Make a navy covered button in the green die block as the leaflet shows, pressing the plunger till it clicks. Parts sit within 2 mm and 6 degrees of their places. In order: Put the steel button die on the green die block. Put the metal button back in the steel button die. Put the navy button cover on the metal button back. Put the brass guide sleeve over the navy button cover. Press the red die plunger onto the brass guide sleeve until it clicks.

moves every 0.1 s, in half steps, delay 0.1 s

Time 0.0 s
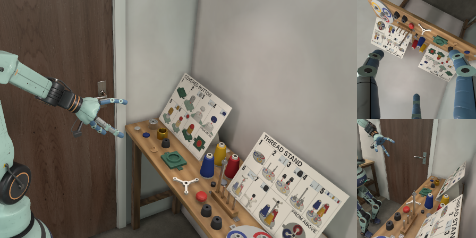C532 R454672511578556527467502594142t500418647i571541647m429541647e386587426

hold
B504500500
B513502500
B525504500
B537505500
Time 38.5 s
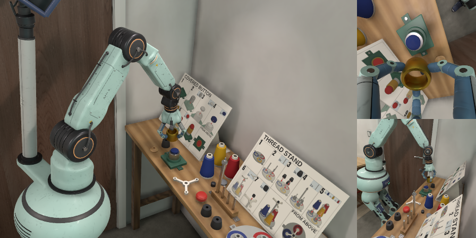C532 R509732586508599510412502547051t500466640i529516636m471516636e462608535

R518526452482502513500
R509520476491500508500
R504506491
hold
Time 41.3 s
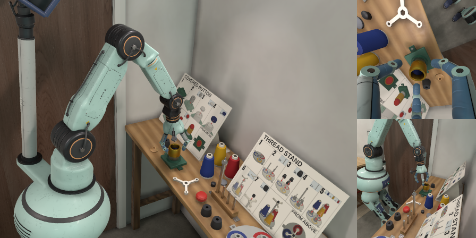C532 R512731562514598512412507547069t500458646i537521646m463521646e461601522

R527500397496500493500m499500500
R538510400493502500500
R547518404490502503500
R556528410489500509500
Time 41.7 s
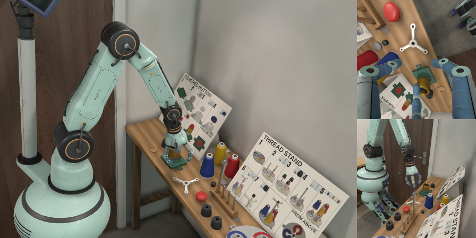C532 R517730540520597512413512548070t500457646i537521646m463521646e460597513

R564538417488500514500
R569548428488500519500
R569556437489500521500
R554558453491500517500
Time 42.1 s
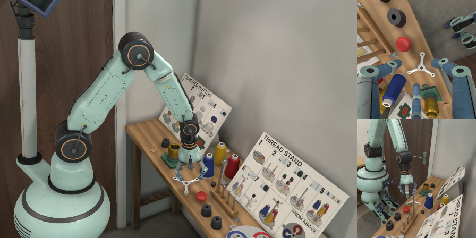C532 R529736523512599505412508547070t500457646i537521646m463521646e475605509

R538554470496500512500
R519532486497502507500
R507512496
hold
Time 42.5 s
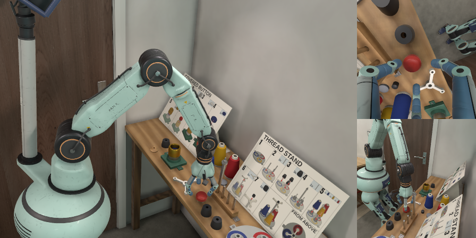C532 R539748514499600500412499547070t500457646i537521646m462521646e488616508

hold
hold
hold
hold
R510522497t500505494i496498494m504498494
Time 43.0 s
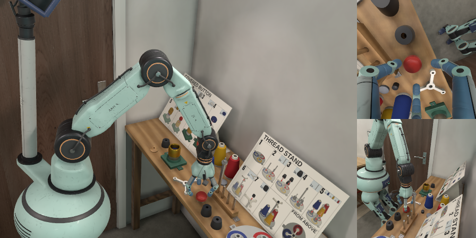C532 R539748514500600500412500547070t500457646i537521646m462521646e488616508

R519542496
R515546498t500504494i497498494m504498494
R506536499t500505494i497498494m504498494
R499522498i496498494m504498494
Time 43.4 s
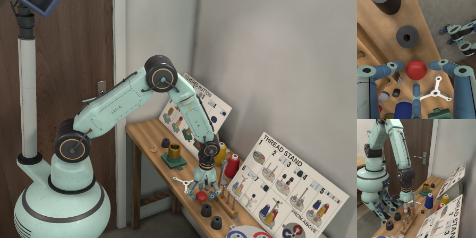C532 R542754514499600500412500547061t500461641i533519641m467519641e493622508

Ri496498494m504498494
R500502500t500501498i496498496m504498496
Rt500501498i496498498m504497498
Rt500502497i496498499m504497499
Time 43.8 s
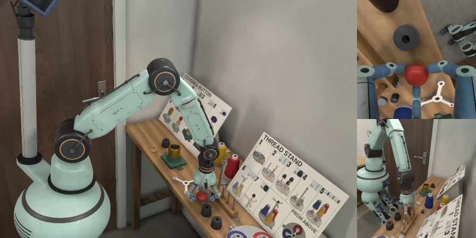C532 R542758513500600500412500547050t500466635i528516633m472516633e495623508

Rt500503498i501500500m504497500
Rt500504499m500501500
Rt500504500m500501500
Rt500502500i494497498m505497498
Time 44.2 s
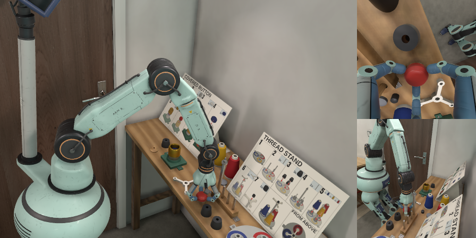C532 R542758513500600500412500547045t500468633i527515633m474514633e495623508

Rt500507497i485492492m514491492
Rt500513493i478488486m521487486
Rt500516492i479488486m522488485
Ri480489488m521489486
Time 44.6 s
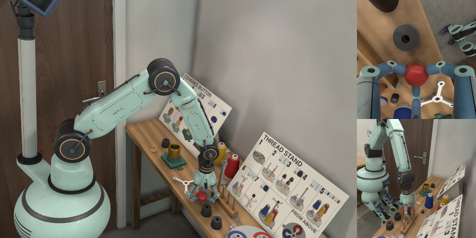C532 R542759513500600500412500547041t500470633i525514632m476513632e495623508

hold
hold
R500492500
R500462500
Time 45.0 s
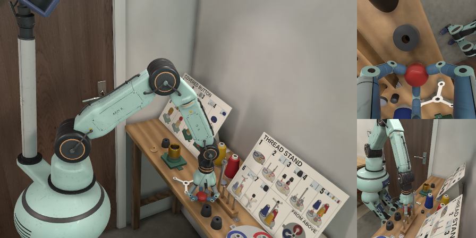C532 R542758513500600500412500547041t500470633i525514632m476513632e495624508

R498430501501500497500
R496406505503500489500
R493396511505500478500
R483398526507500470500
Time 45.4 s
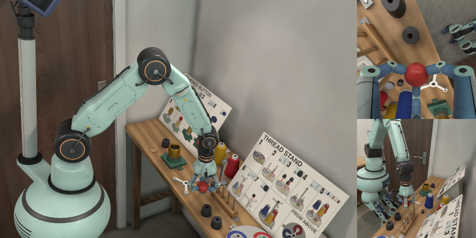C532 R542742514506600501412505547041t500470633i525514632m476513632e486614507

R475406543508498467500
R470414558510498470500
R467422565513500478500
R465432573510500489500
